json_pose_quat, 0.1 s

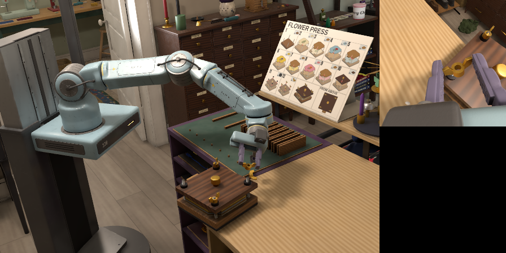R 788 -146 132, 21 -89 -40, -86 -36 35, 37. Base. Camera 1143 -1207 788, -42 80 -42, 90 42 -10
{"arm": {"position": [0.788, -0.146, 0.132], "rotation": [0.417, 0.744, -0.381, 0.357], "gripper": 0.037}, "base": [0.000, 0.000, 0.000]}

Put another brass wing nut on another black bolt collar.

{"arm": {"position": [0.788, -0.152, 0.134], "rotation": [0.404, 0.702, -0.411, 0.419], "gripper": 0.028}}
